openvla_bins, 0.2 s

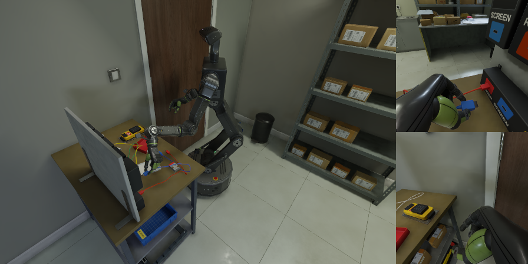R -203 -167 1527, -43 90 -3, -81 -37 45, 19, tips 15 23 124, 15 71 125, 6 43 74, -10 41 66, -21 39 59. L -277 217 1055, -41 90 13, -75 -42 51, 6, tips 15 -32 124, 16 -61 126, 7 -45 63, -10 -43 56, -22 -42 51. Base. Camera 909, 3 -80 -60

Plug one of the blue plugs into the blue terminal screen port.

128 128 128 128 128 128 49 128 128 128 128 128 128 128 128 128 128 128 128 128 128 128 111 140 133 125 117 125 0 129 124 126 128 132 125 128 128 128 128 128 128 128 128 128 128 128 128
